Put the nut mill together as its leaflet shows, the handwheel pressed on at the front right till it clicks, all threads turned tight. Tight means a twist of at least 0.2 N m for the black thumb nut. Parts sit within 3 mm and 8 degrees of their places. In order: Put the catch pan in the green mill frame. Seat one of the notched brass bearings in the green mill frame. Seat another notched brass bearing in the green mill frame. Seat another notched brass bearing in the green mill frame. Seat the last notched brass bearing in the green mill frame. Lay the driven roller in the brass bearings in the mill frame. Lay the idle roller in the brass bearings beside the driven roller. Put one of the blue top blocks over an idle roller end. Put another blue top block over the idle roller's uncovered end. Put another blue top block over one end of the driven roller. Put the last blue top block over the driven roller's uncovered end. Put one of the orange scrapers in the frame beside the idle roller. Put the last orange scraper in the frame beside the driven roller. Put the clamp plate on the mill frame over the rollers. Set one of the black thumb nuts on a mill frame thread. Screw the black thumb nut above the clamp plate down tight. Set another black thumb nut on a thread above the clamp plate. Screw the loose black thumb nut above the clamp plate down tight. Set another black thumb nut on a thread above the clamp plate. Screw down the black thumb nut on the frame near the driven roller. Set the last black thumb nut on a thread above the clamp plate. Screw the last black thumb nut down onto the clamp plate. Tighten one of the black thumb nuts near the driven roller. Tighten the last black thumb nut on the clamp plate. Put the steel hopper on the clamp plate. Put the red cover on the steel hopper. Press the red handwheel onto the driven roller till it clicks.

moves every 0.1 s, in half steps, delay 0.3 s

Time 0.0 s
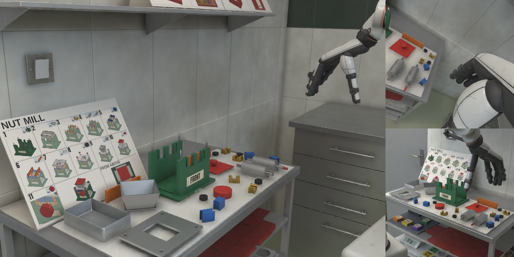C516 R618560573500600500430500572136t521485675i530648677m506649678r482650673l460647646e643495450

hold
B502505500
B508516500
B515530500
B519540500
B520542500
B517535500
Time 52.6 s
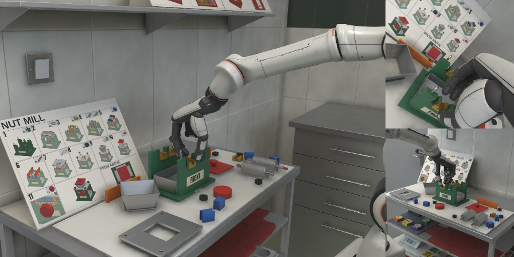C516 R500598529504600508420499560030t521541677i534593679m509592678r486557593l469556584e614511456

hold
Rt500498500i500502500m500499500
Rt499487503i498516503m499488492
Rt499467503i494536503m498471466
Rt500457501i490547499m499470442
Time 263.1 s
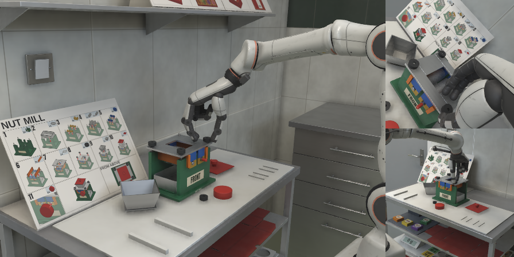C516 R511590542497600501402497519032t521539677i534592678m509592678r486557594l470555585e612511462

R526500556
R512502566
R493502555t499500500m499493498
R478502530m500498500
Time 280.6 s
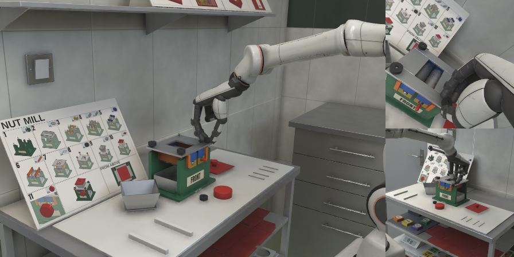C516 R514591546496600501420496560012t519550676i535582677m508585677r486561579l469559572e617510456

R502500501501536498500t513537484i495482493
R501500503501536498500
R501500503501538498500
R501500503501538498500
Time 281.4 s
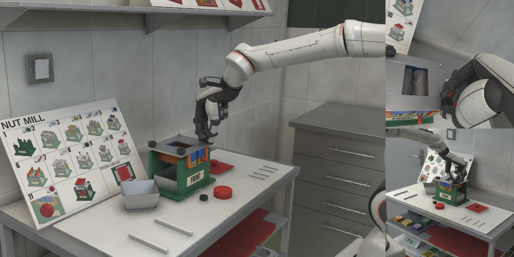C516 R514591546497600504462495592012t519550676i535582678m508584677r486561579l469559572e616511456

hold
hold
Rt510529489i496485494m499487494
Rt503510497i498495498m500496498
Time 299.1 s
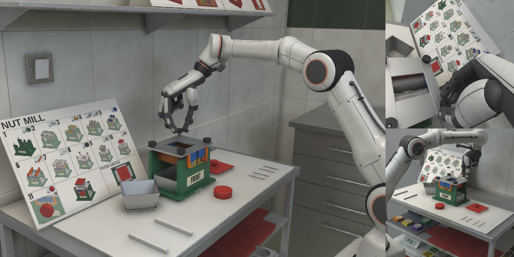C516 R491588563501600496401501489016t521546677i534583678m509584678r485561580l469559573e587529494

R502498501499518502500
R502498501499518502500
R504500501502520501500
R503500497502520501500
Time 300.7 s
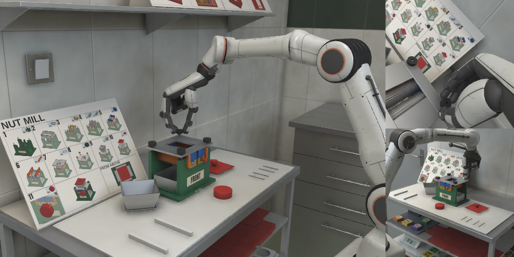C516 R491589564500600496402500518017t521545677i534583678m509584678r485561580l469559573e592522486

R502500501
R502504501
R503506499
R503506499
hold
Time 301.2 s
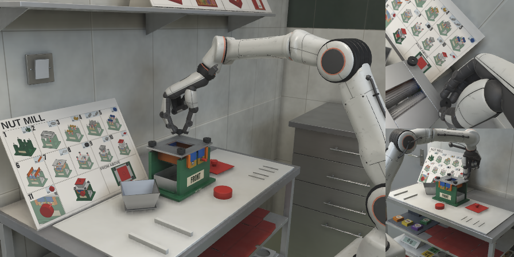C516 R491589564500600496402500518017t521545677i534583678m509584678r485561580l469559573e592522486

hold
Rt501504499i499498499m500498499
Rt499500500i500499500m500500501l500500501
Rt500499500i500501500m500501500l500500501
Rt500498500i500502500m500502500l501500500
Rt500498500i500503500m500502500l501500500
Rt500497500i500503500m500503500
Rt501495500i500509500m500507500r500499502l501498503
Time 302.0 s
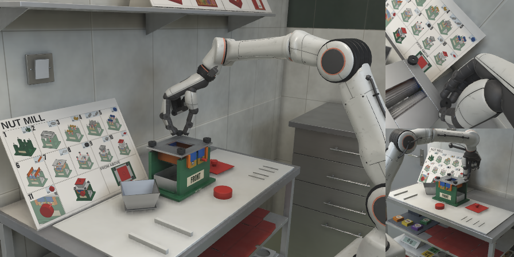C516 R491590564500600496402500518019t520544677i534583679m509585678r485561580l468559573e592522486

R501496498t501497500i500507500m500506500r501497509l500499505
Rt501499499m500504500r500499507l501497507
Rr500499504l501499504
Rr500500503l501500502
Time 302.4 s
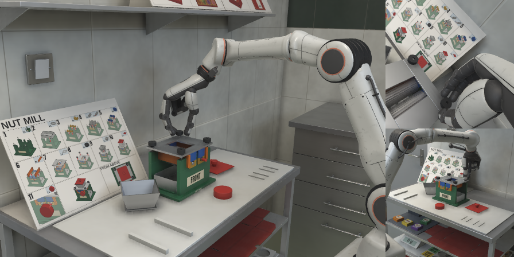C516 R491590564500600496402500518029t521540677i534590678m509591678r485560581l469558574e592522486

Ri499500500l501500502
R503498499r500500503
R503498497504502501500r500500503l500500502
R505496498506502502500r500500503l500500502
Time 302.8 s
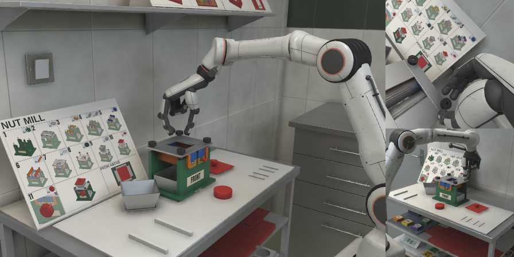C516 R491590563500600496402500518031t521540676i534593678m509593678r486558589l469557580e592522486

R504494495507500505500l500500502
R503496497r500499502
Rl501499501
Rl501499501
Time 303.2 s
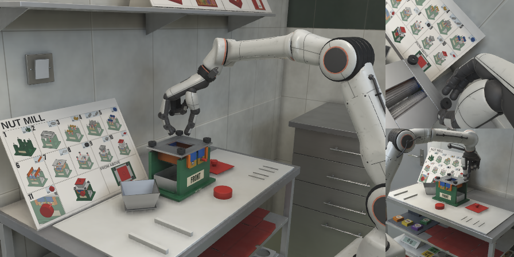C516 R491590563498600500402498519032t521540676i533593678m509593678r486558592l469556583e593521484

Rl501499501
hold
R495496496502500501500
R484496490
R485496476
R501498462
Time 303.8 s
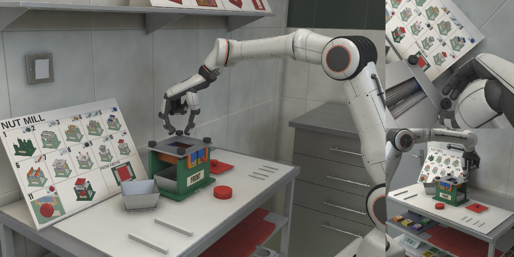C516 R491590563497600500402497519032t521540676i533593678m509593678r486557594l470555584e594521483

R520496469t500502500
R536498496t500501500
R536498530
R527500554
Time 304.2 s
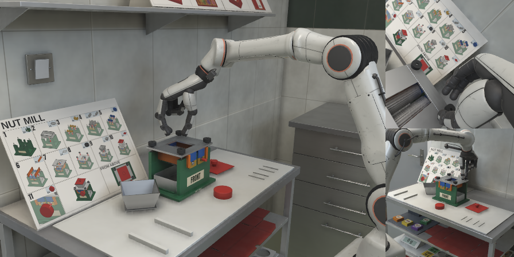C516 R489589557497600501402497518032t521540676i533593678m509593678r486557594l470555584e596518479

R512502566m499494498
R493504555m499493498
R478504530i499495499m500499500
R467500492
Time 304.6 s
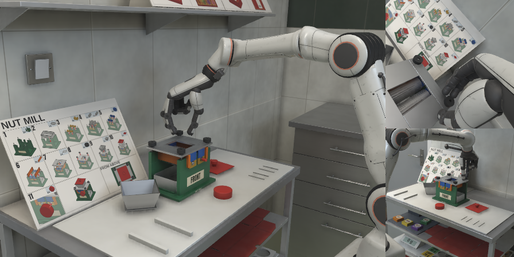C516 R494589564496600501402496518034t521540676i534597679m509595678r486557594l470555584e595520484

R468496465
R481496453
R496496445
R510498444t506506500
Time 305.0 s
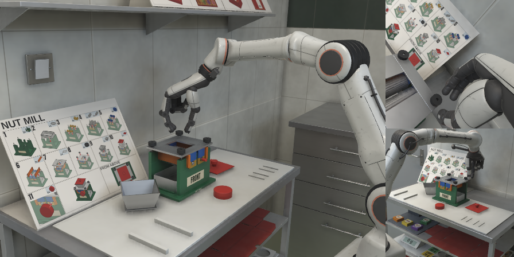C516 R489590568497600500402497518031t521540676i533592678m509592678r486557594l470555584e591523487

R523500466t505506499
R537500497t501502500
R538498531t499500500
R527498554t499499500
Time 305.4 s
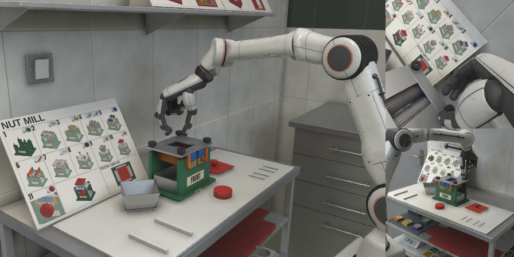C516 R489589557497600501402497518031t521540677i533592678m509592678r486557594l470555584e596518479

R512502566m499494498
R493502555m499493498
R479502529m500499500
R467500492
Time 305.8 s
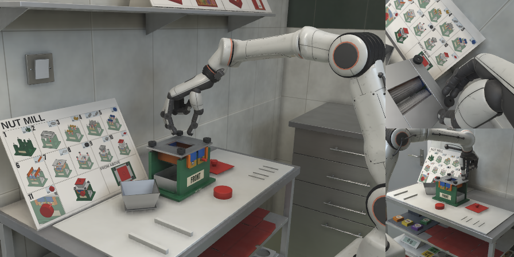C516 R494589564496600501402496518033t521541677i534596679m509595679r486557594l470555584e595520484

R468498465
R479496452
R496496445
R510498444t506506500
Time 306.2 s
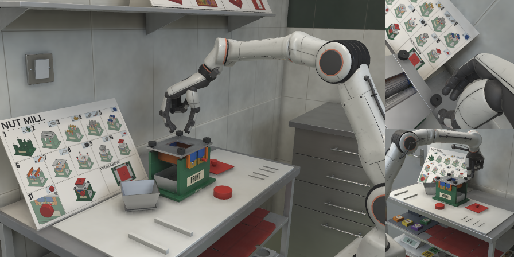C516 R489590568497600500402497518031t521540676i533592678m509592678r486557594l470555584e591523487

R523498466t505507500
R537498498t501502500
R538500531t499500500
R527500554t499499500
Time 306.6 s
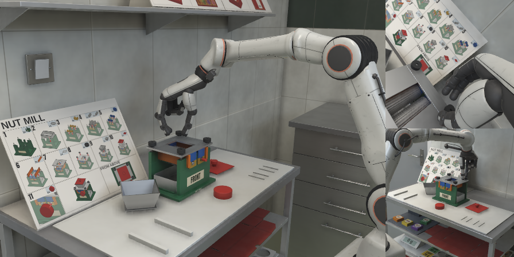C516 R489590557497600501402497518031t521540677i533592678m509592678r486557594l470555584e595518479

R513502564t499499500m499494498
R494502553m499493498
R479502529m500499500
R467500492
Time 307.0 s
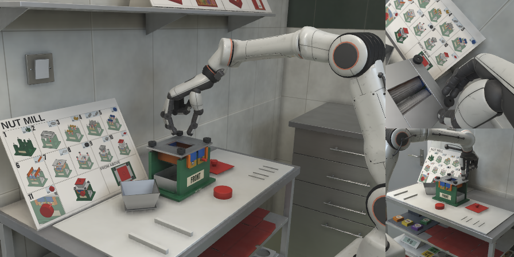C516 R494589564496600501402496518033t522541677i534596679m509595679r486557594l470555584e595520484

R468496465
R481496453
R496496445
R510498444t506505499
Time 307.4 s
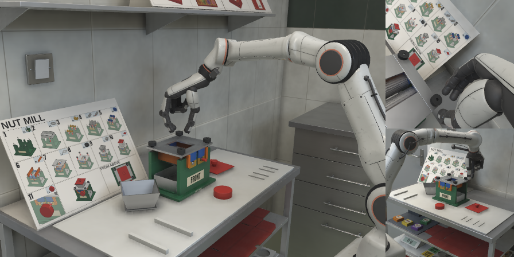C516 R489590568497600500402497518030t521541677i533592678m509592678r486557594l470555584e591523487

R523498466t505506499
R537498497t501502500
R538500531t499500500
R527500554t499499500
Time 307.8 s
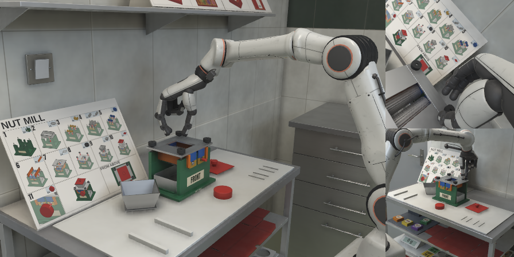C516 R489590557497600501402497518031t521540677i533592678m509592678r486557594l470555584e596518479

R512502566m499494498
R493502555m499493497
R479504529m500499499
R467500492
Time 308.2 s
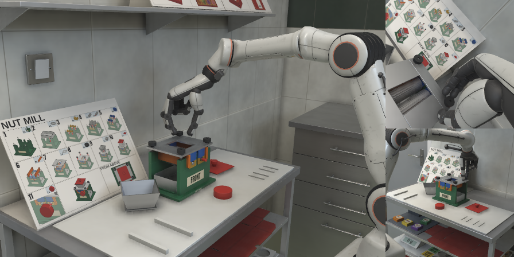C516 R494589564496600501402496518034t521540677i534596679m509595679r486557594l470555584e595520484

R468496465m500501501
R479496452
R496496445
R512498445t506506500
